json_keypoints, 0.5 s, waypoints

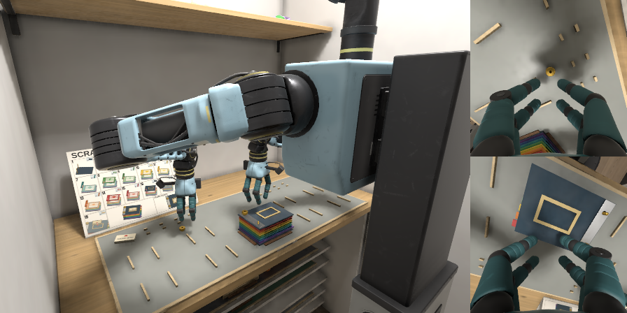R 357 -4 112, 0 0 -100, -38 92 0, 32, tips 19 -24 131, 19 24 131, -19 24 131, -19 -24 131. L 456 213 73, 0 0 -100, 87 -49 0, 24, tips 18 20 131, 19 -20 131, -19 -20 131, -19 20 131. Base. Camera -256 520 501, 78 -55 -29, -58 -81 -1
{"right": {"points": [357.1, -4.4, 231.9, 367.0, -28.4, 111.9, 347.3, 19.5, 111.9], "thumb": [18.6, -23.9, 131.3], "index": [18.6, 24.1, 130.7], "middle": [-18.6, 24.0, 130.9], "ring": [-18.6, -23.5, 131.1]}, "left": {"points": [456.3, 213.3, 193.4, 475.6, 202.1, 73.4, 437.1, 223.9, 73.4], "thumb": [18.4, 20.4, 131.4], "index": [18.6, -20.0, 131.3], "middle": [-18.6, -20.2, 131.4], "ring": [-18.6, 20.4, 130.9]}, "base": [0.0, 0.0, 0.000]}

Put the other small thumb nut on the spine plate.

{"right": {"points": [357.1, -4.3, 231.8, 367.1, -28.4, 111.8, 347.3, 19.5, 111.7], "thumb": [18.8, -23.7, 131.4], "index": [18.6, 24.2, 130.6], "middle": [-18.6, 24.4, 131.0], "ring": [-18.6, -23.9, 131.2]}, "left": {"points": [461.7, 214.1, 150.8, 481.3, 203.5, 30.9, 442.3, 224.8, 30.8], "middle": [-18.6, -20.1, 131.4], "ring": [-18.6, 20.3, 131.6]}, "base": [0.1, 0.0, 0.000]}
